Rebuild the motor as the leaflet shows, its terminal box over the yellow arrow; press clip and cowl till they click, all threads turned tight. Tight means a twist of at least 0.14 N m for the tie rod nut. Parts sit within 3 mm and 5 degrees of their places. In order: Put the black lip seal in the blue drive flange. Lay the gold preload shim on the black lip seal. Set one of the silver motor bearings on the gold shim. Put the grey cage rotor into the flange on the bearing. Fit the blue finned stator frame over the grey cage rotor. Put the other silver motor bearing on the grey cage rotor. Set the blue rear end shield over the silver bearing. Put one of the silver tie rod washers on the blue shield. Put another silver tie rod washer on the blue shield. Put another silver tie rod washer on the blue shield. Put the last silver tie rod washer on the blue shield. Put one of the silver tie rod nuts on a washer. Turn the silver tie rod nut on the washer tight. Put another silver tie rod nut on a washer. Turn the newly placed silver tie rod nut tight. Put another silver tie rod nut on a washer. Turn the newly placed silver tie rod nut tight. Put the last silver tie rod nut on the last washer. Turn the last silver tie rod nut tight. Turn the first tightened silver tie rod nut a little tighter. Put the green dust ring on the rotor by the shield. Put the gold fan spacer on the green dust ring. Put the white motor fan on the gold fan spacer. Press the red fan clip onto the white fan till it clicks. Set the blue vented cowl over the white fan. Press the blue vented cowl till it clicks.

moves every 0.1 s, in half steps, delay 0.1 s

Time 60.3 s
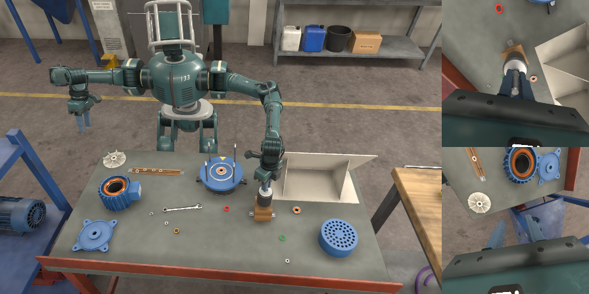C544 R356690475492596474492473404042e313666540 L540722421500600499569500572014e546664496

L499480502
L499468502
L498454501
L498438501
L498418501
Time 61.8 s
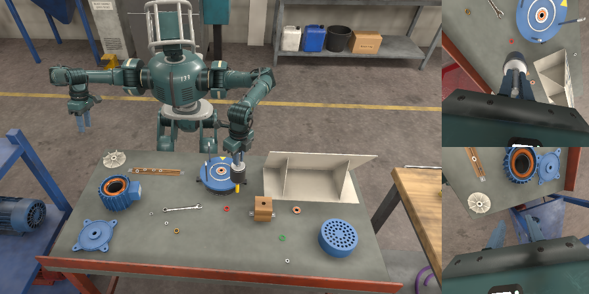C544 R357690475492596474492473404042e313666540 L510692429500600499569500572014e538649498

L428474575e512476524
L450474594e529476538
L480476605e544484548
L500484608e553494553
L509504598e554506549
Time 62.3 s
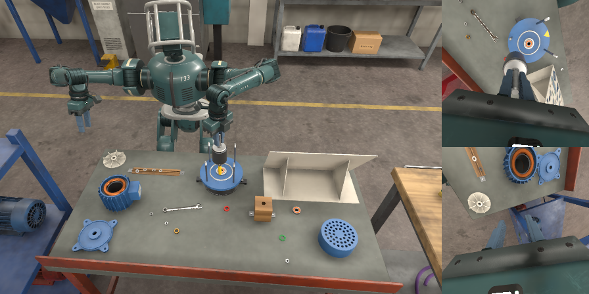C544 R356690475492596474492473404042e313666540 L495689450500600499569501572014e544644506

L509528584e548516541
L506542550e533520522
L503540520e517518507
L501520504e506508502
Le500502500
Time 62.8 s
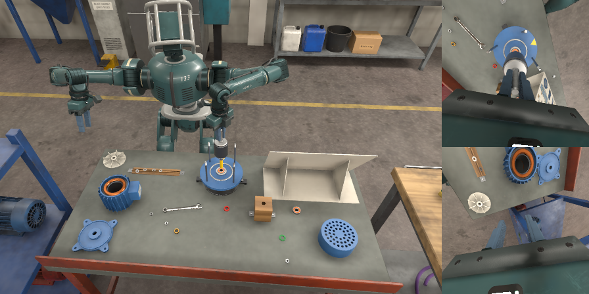C544 R357690475492596474492473404042e313666540 L496699467500600499569501572014e554648514

hold
hold
L498498499
L498508499
L498512501501500502500
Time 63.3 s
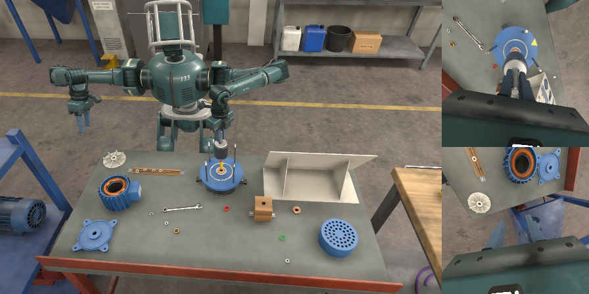C544 R357690475492596474492473404042e313666540 L496701467500600499569501572014e555649514

L499510502
L499510502
L498514501500500500500e501502498
L499522502e501506496
L499530502e503508497
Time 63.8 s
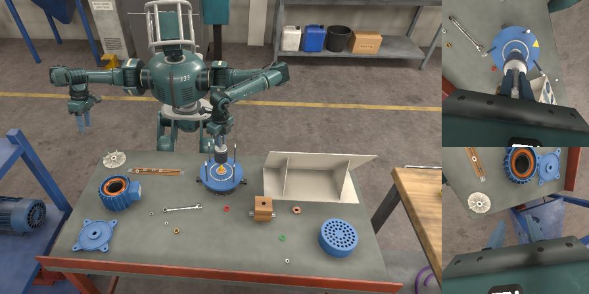C544 R357690475492596474492473404042e313666540 L496708467500600499569501572014e555651513

L499538502e502510494
L499536502e500510494
L499528502e500510494
L499518502e499508496
L499510502e497506495
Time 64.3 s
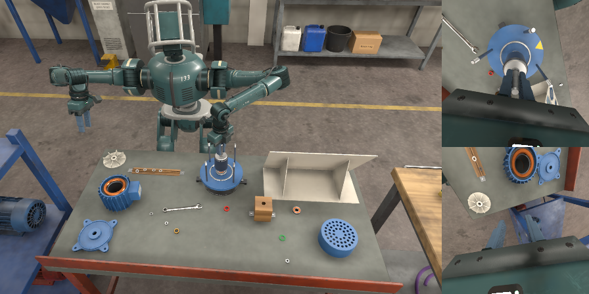C544 R357690475492596474492473404042e313666540 L496720467499600499569501572014e556655511

L499504502e499502498
Le498496499
hold
L499494502
hold
R501502498501504498473 L499504502500500500513
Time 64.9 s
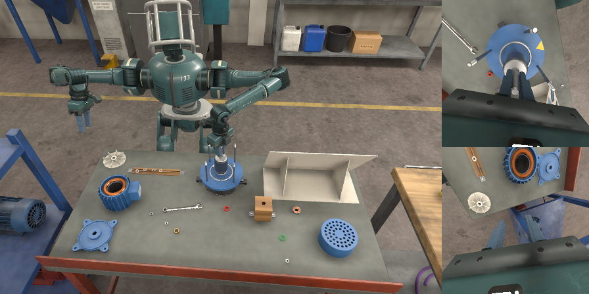C544 R356690475492596474492473404042e313666540 L496722467500600499569501572014e556655511

R513520485502520494500
R526542468503540488500 L499500502
R534560454507556483500 L500480500
R540568449508564481500 L500454500
R543572446507570483500 L502430501
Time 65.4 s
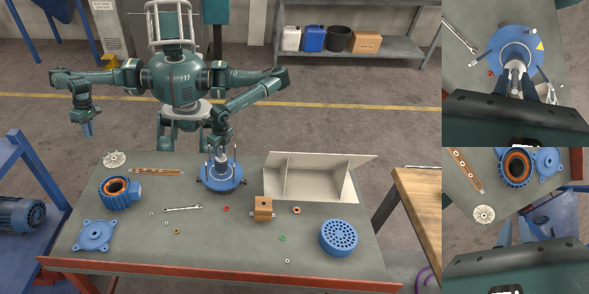C544 R361698469493598479464478409015e316667533 L496721467500600499569501572027e556655511

R543572446508572486500 L504418499500502500500e497470518
R543572446508572486500e539508438 L517418492492508498500
R541570445508572488500 L533422487484516497500
R543570446509572490500 L552432480474526495500
R542570448509566492500 L561446476469530491500
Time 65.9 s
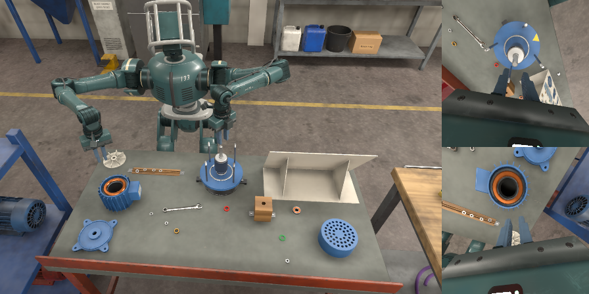C544 R374719454497600491413493452015e326670516 L499699466500600493574505568027e557650517

R533562458508554494500 L554460478474528490500
R524550469506540495500 L538472484481520492500
R514544481502526499500 L521484492489510495500
R507538492500512500500
R501522496500504500500
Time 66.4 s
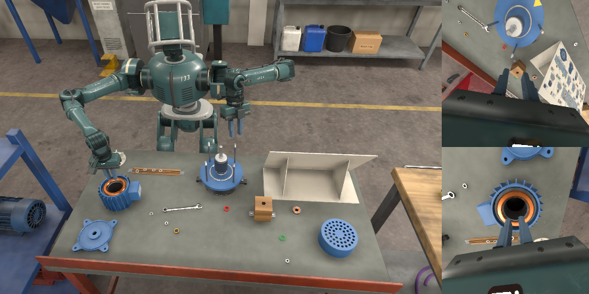C544 R382735444500600500400500495015e336676504 L512689461503596472586511549027e564654525

hold
hold
hold
R500480500500500500530
R500464500
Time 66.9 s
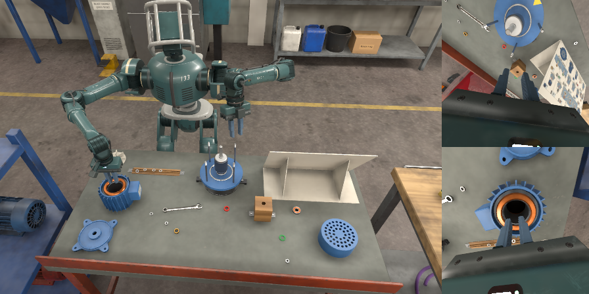C544 R382737443500600500400500497015e337677504 L512689461504596472586511549027e564654525

R500472500
hold
hold
hold
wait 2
B500498500
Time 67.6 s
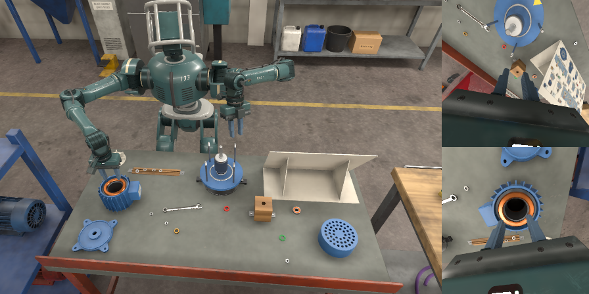C544 R382733443500600500400500497045e337675504 L512689461504596472586511549027e564654525

B500491500
B499483501
B499477501
B499475501
B499478500
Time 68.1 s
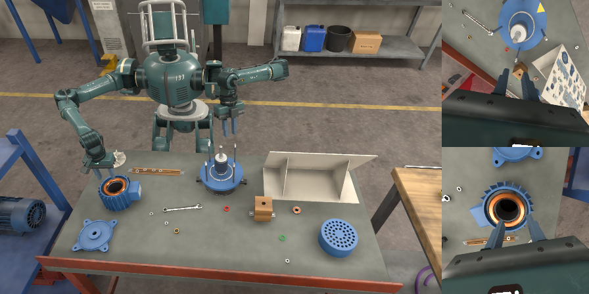C544 R375733444500600500400500497045e331675505 L504689463504596472586511549027e558654526

B499486500
hold
hold
R502500499500500500500
R500500500
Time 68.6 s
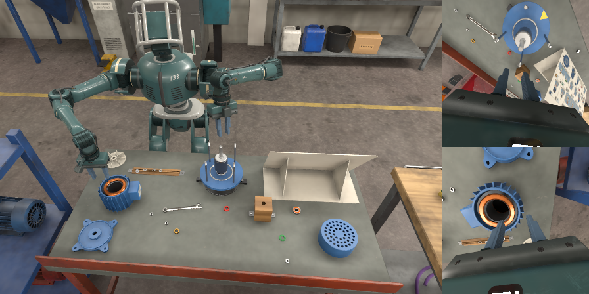C544 R370733445500600500400500497045e324675506 L500689463504596472586511549027e551654527

hold
hold
R494500500499464496500 L473512494503518497518
R485500502496430491500 L443526488506536493500
R479502500495418490500 L420534481509550492500
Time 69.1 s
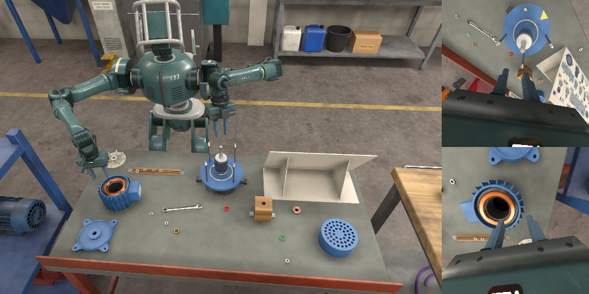C544 R370732445501600499401501486045e324676506 L497690463503596473589510545029e551654526

R481502501495418490500 L410538480509558492500
R485504502492416491500 L406542479509562492500e441478439
R483504501490416491500 L404542478508562494500
R483506501488416490500 L404540478506562495500
R483510501488420492500 L406542479506562495500
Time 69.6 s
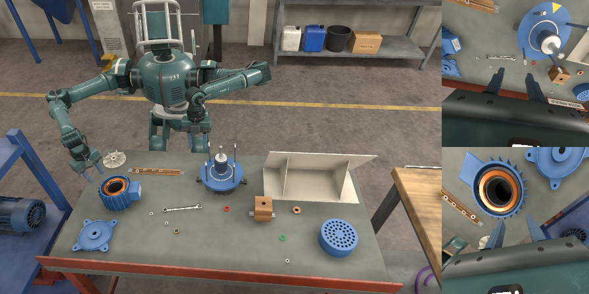C544 R364733445513599498447505415045e318679511 L470702456498598481599500487045e536648509

R487520500489440495500 L406542479505562497500e430510442
R492524500493462496500 L406540479504560499500e430512448
R496516501496482499500 L405540476502562499500
L405540476502562499500
R500502500500500500500 L406542479502564501500
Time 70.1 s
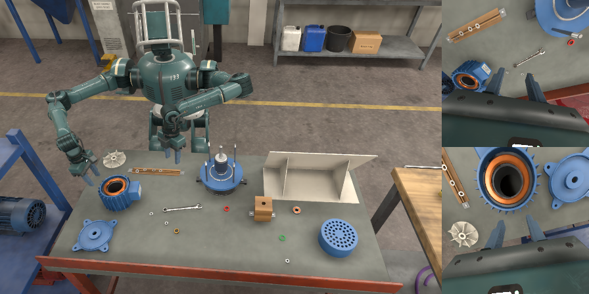C544 R361738445518598496485499401045e315683513 L444713449492599489575499434045e516652493

L406540479501562502500e421536464
L407540477499562504500e417536469
L405540476499564504500e412544474
L407540477499562504500e409548482
L408540479498560506500e407548489
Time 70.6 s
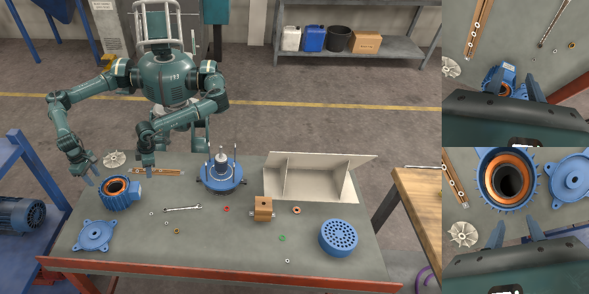C544 R361738445518598496485499401045e315683514 L418725443486599498524501403045e493663482

L424536482498550506500
L440536484496540505500
L464536489497524503500
L481534494498512501500
L495520496498506501500
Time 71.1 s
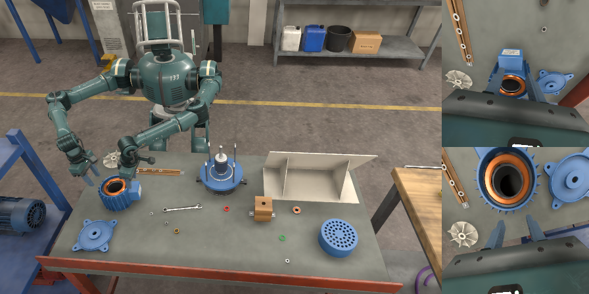C544 R361738445518598496485499401045e315683514 L401736439482598503487500401045e472675481

L499508498
hold
hold
R502516501 L500516500
R504534501 L498532499502498501500
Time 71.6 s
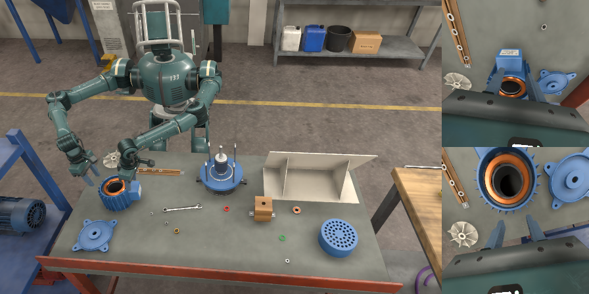C544 R361738445518598496485499401045e315683513 L401738439482598502485499401045e471677481

R506544500502498499500 L494542500
R509544498e506508495 L491544502
R509542498500500500500e506510493 L491542502e487514500
R509536498 L493538502e487512502
R504526499 L493540502e491518502
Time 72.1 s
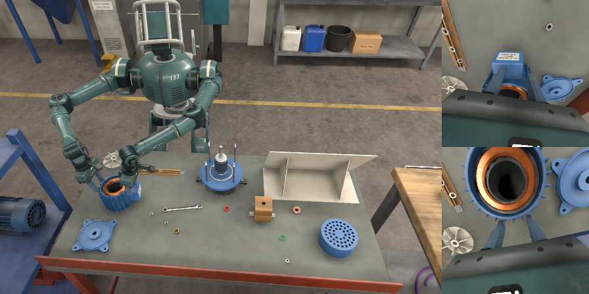C544 R364749445518598497485500401045e316687512 L400746439481598503486500401045e469682481

L493542502e496520501
Le502518499
R497502495500500500481 L493540502498500501481
hold
hold
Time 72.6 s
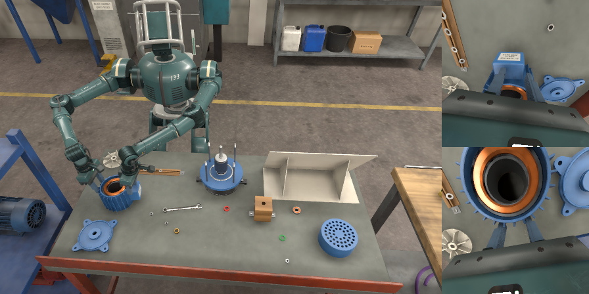C544 R364751445518598497485500401039e317688512 L400746440482598505485502401037e468682482

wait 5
R498504493
R496506493
hold
hold
R496506493500500500510 L495542503500502500517
R496506493500500500506
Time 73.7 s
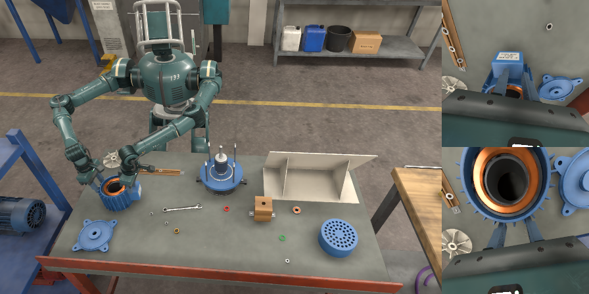C544 R364751445518598497485500401039e317688512 L399746439482598503486500401028e468682482

hold
R499504496 L495542509
hold
hold
R499488498 L498530514
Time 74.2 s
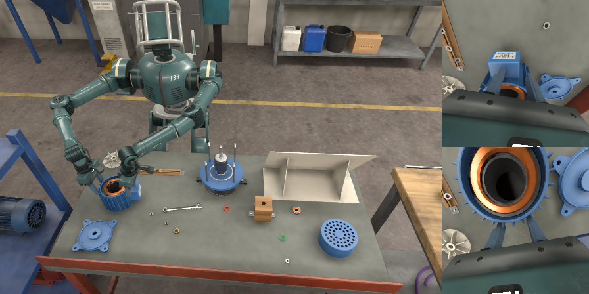C544 R364752445518598497485500401045e317689512 L399746437481598502486499401043e467682482

R499462498 L498506514
R494444498 L500478513
R487436502 L506442502
R487450502 L511442497
R493478502 L511476497
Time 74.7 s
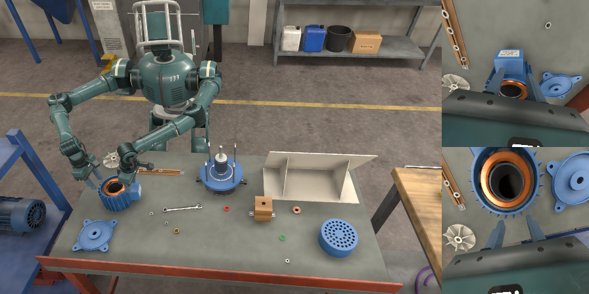C544 R362741445518598497485500401045e316684513 L399740439482598503485500401045e470679481

L507502498
hold
hold
hold
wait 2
R501500502 L500502500
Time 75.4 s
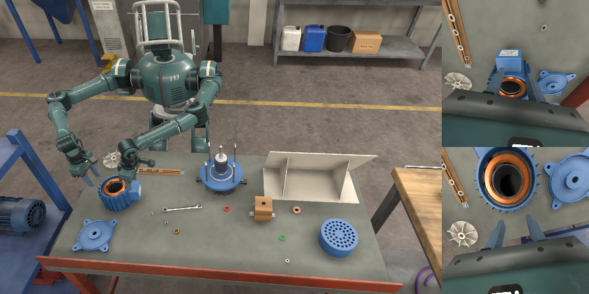C544 R361738445518598497485500401045e315683513 L401737439482598503485500401045e472677481

R503500503
hold
hold
R507498498504516501470 L529488508496498499500
R516496496507532504500 L560474516495498496500e574460495
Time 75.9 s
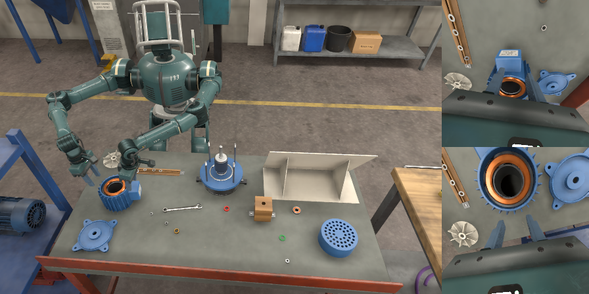C544 R362738445518598497485500401045e315683513 L401737439482598503485500401045e472677481

R522494496507536504500 L582462518493500496500
R520496497505536504500 L592456521493500494500
R518496497505536504500 L595454524493500494500
R520496497505534504500 L597454524492500493500
R520496497505534504500 L598454522492498491500e588460528
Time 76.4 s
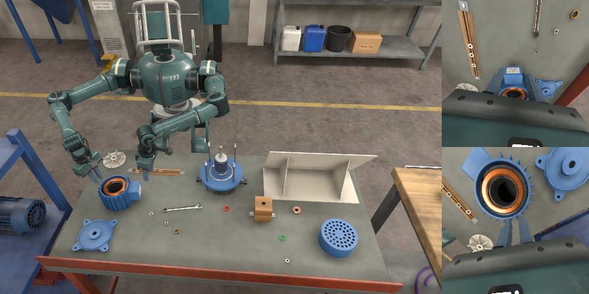C544 R366737444514599498457504410015e319681510 L420728443485599496486494401045e496666482

R520496497505536504500 L598454522492498491500e584464533
R518494497505536506500 L595454524493500494500e584470539
R520496495505536506500 L598454522493500494500e583476545
R520496495503536505500 L598452522492500493500e578482548
R518496497503536505500 L598452522492500493500e576486554
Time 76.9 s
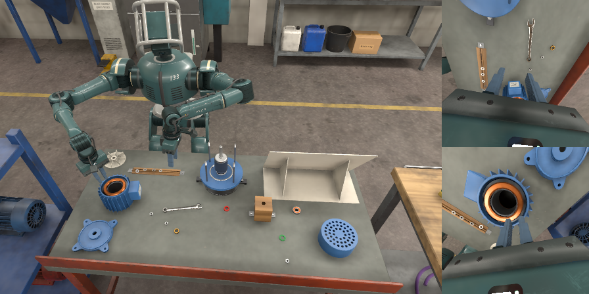C544 R372735444509600499427506432015e323680506 L449714451492599487486486402045e520657492

R518496497503536505500e516486488 L598452522492500493500e573490557
R520498497503536503500 L598454522492498491500e569498558
R520498495503538503500 L598452522492498491500e564502560
R520500497503538505500 L596452522492500493500e561508564
R520500497501536504500 L596454520492500493500e557514562
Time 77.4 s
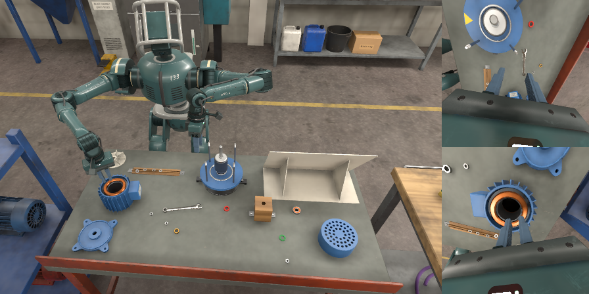C544 R377735443505600500408504462015e328677503 L476701458498598478486478403045e540656509

R518504497501534504500 L594456521493498494500e549518560
R514514496501528504500 L577462516495498494500
R511522499501520504500 L555472512495500494500
R504518499 L530484505
R500508500500502500500
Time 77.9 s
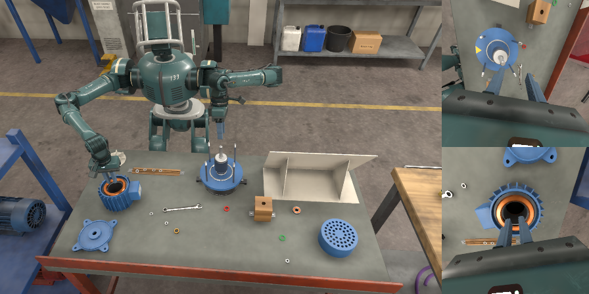C544 R382737442500600500401500490015e332677500 L498690463503596472485473405045e552660523

R500500500 L500500500
hold
hold
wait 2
R500498500
hold
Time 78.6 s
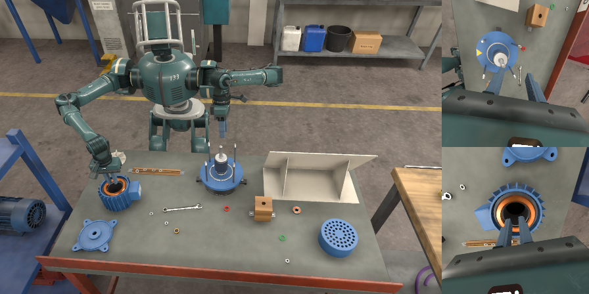C544 R382738442500600500400500491015e333678500 L500690464504596472485473405045e552660524

hold
hold
R500514500
R498530499
R498538499
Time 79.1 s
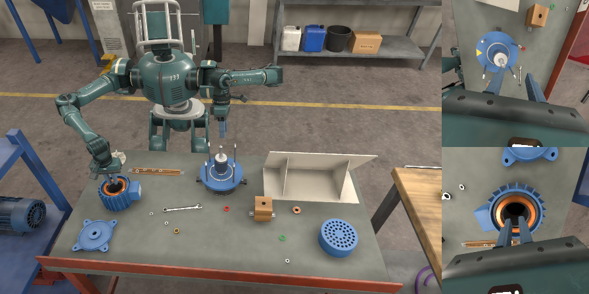C544 R382740442500600500400500491015e333678500 L500690464504596472485473405045e552660524

R500538500
R500538500
R500536500
R500536500
R500534500500500500525
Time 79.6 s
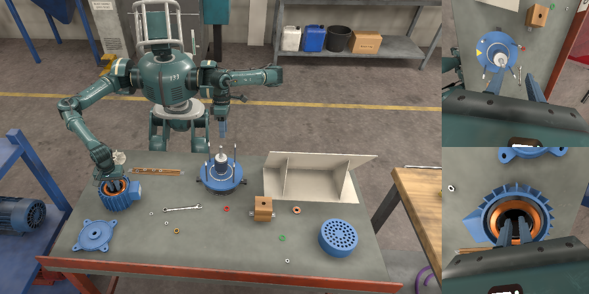C544 R382750442500600500400500491015e333683499 L500690464504596472485473405045e552660524

R500526500
R500516500
hold
hold
hold
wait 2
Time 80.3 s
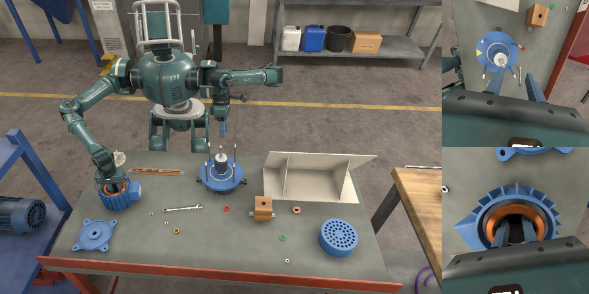C544 R382754442500600500400500491027e333686499 L500690464504596472485473405045e552660524

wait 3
R500490500
R500476500
R500460500
R500446500498496499500
R503438497496484499500
R507438496497472497500
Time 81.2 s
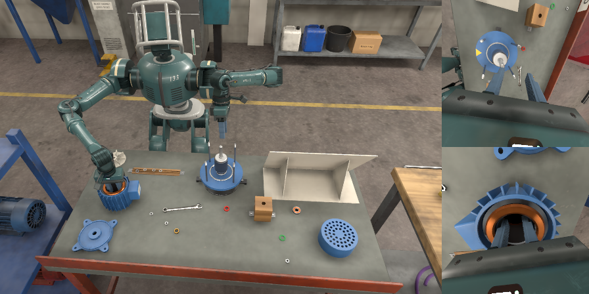C544 R381753443499600501401499490028e333685499 L499690463504596472485473405045e552661524

R507454498499468498500
R504464499499466498500
R502466499499466498500
R502464499499466496500
R502466499499466496500
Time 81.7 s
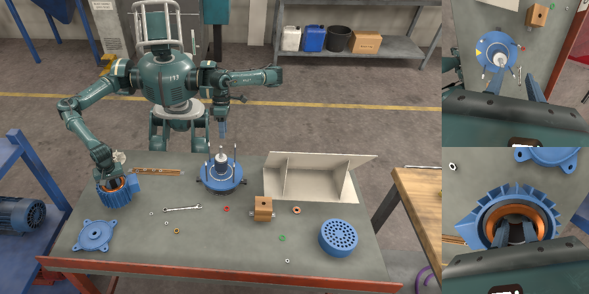C544 R381748442499600501409499460028e333683499 L499690463504596472485473405045e552660524

R504468499499468498500
R504470499499468498500
R504470499499466496500
R504470499499466496500
R502470501499468498500
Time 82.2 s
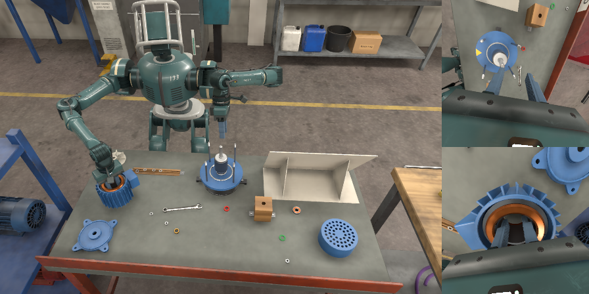C544 R381747442499600500427500431028e333683499 L499690463504596472485473405045e552660524

R504472501499468498500e500482500
R502472501501466498500
R504470499501466498500
R502472499501466498500
R504474501501468498500
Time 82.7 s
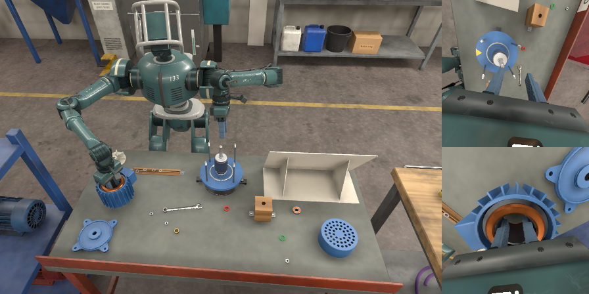C544 R381747442499600500454500411028e333682499 L499690463504596472485473405045e552661524

R502476501501468498500
R502474501501472498500
R502476501501476498500
R504480501501478498500
R504488501501480498500
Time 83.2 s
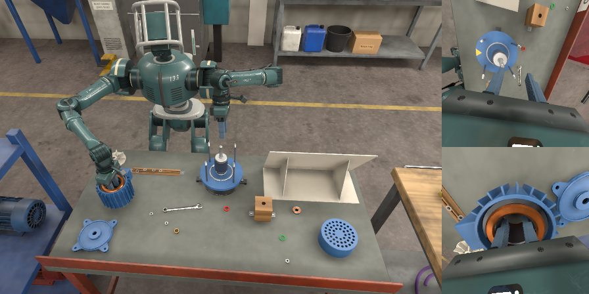C544 R381748442500600500483500402028e332683500 L499690463504596472485473405045e552661524

R502492501
R502496501
R502496501
R504498501502500501500
R502498501
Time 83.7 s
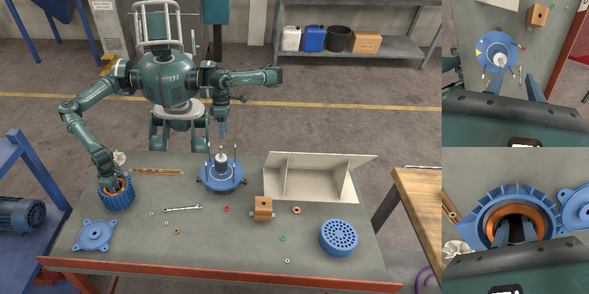C544 R381754442500600500491500400028e333686499 L499690463504596472485473405045e552661524

R502506501
R501508502
hold
hold
hold
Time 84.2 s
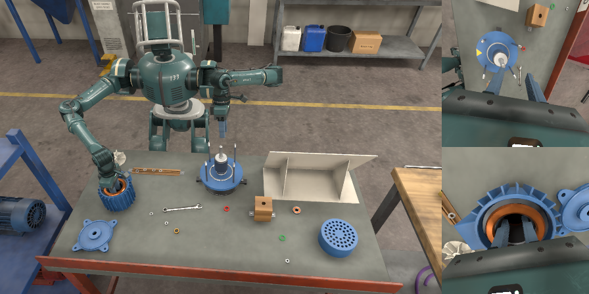C544 R381754442499600500492500400028e334686499 L499690464504596472485473405045e552661524

hold
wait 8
R501508502501500498490 L473512492501500502500
R501504502501500498490 L444526486505500504500
R499482504502500499492 L422534483507500504500e462476451
R497450503 L411538482507498506500e455474447
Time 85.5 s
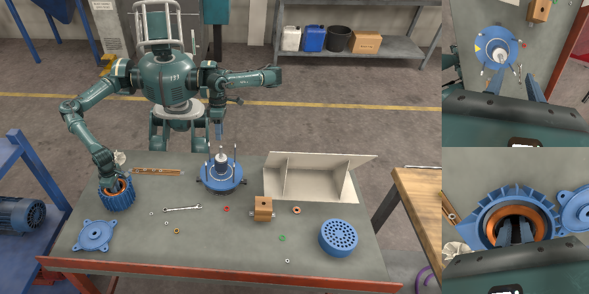C544 R382754442500600499492499400018e333686499 L494693462503596474486474404045e550659520

R493422502 L408540481508498507500
R485416502499500496500 L406540479508498507500
R455434505499500489500 L404540478508500509500
R427460508499500481530 L404540480508500509500e433496445
R421484508500500479500 L404540480508498507500
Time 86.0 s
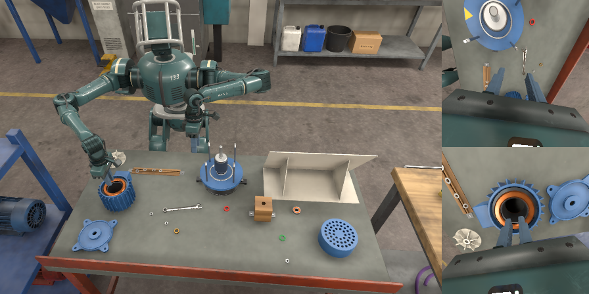C544 R377736442504600499492500400014e328678503 L468704456497598481488481403045e535655503

R433502507499500483500 L406540479507498506500
R455518505499500489500 L407542477506500508500
R476526503500500494500 L406540479508500509500e423516459
R491518502 L406538479508498507500e419516464
L406538479507498506500e416526465
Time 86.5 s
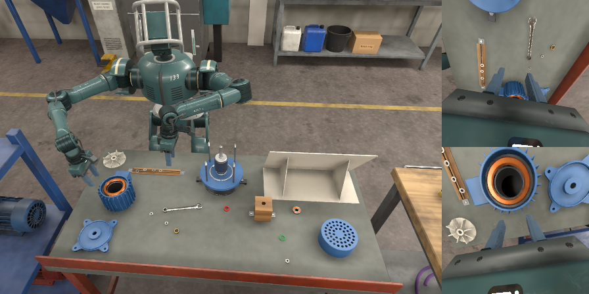C544 R362737444518598499492500400044e317682512 L442715450491599489490488401045e514657489

R500500500 L406540479507500506500e415530471
L407540477506500508500e413532477
L406540479508498509500e411536482
L410538480507498506500
L422536481505500506500
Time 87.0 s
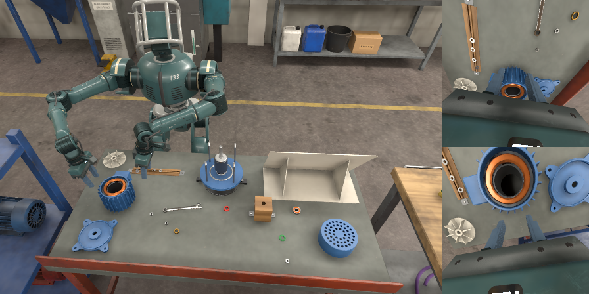C544 R361738444518598499492500400044e317682512 L416726443485599497492496400045e489666481

L442536485505500506500
L464536489
L481534494
L492522498
hold
